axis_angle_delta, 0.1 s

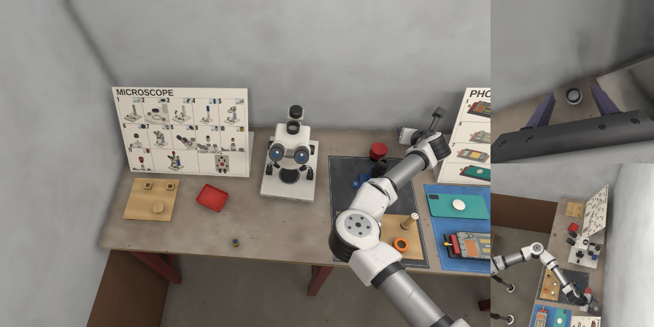R 924 -227 68, 67 -31 -67, -41 -91 0, 68. Base. Camera 391 339 924, 53 -1 -85, -16 -98 -8

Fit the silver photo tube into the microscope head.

position: 0.5 -0.3 -2.1; rotation: -0.19 -0.98 -0.01 0.1; gripper: 5.4
base: 0.0 0.0 0.0
